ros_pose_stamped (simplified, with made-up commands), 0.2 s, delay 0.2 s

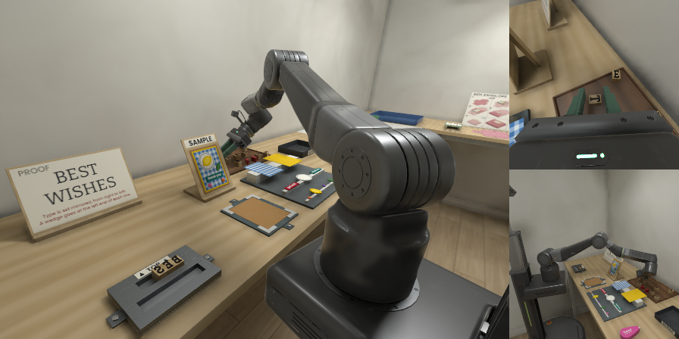R 753 -162 55, 13 77 -62, 98 -17 0, 33. Base. Camera -80 370 380, 71 -60 -37, -64 -77 4
pose: {position: {x: 0.7532, y: -0.1625, z: 0.0549}, orientation: {x: -0.689, y: -0.578, z: -0.334, w: 0.282}}
gripper: {position: 0.0333}
base: {forward: 0.0000, left: 0.0000, turn_left: 0.000}

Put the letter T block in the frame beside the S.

pose: {position: {x: 0.7533, y: -0.1619, z: 0.0408}, orientation: {x: -0.689, y: -0.578, z: -0.334, w: 0.282}}
